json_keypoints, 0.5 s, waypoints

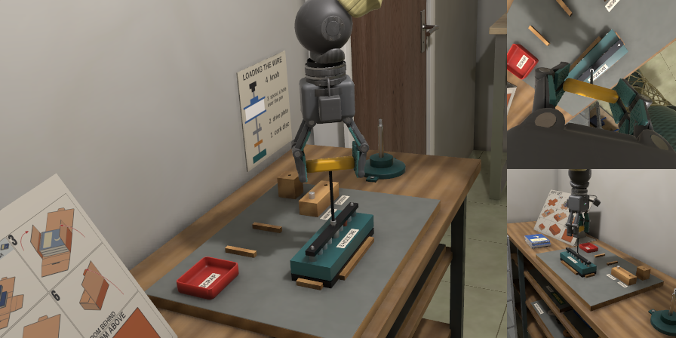R 583 -18 186, 1 0 -100, -87 -49 -1, 79. Base. Camera 191 883 568, 48 -80 -36, -87 -48 -10
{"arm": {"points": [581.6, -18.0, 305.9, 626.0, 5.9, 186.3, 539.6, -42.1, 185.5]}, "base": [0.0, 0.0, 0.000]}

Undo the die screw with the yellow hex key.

{"arm": {"points": [582.6, -18.6, 303.7, 585.8, 26.9, 184.1, 580.3, -62.2, 183.3]}, "base": [0.1, 0.0, 0.000]}
